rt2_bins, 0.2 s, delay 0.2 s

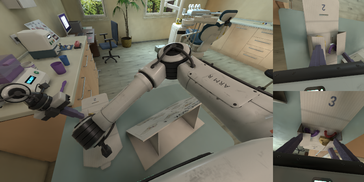R 419 92 917, 57 13 -81, -20 98 1, 120. L 487 181 919, 7 -42 -91, 17 -89 42, 0. Base. Camera 147 -25 1368, 68 -22 -70, -31 -95 0

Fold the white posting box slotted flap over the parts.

0 128 128 128 128 128 128 16 128 128 128 128 128 128 255 128 128 128
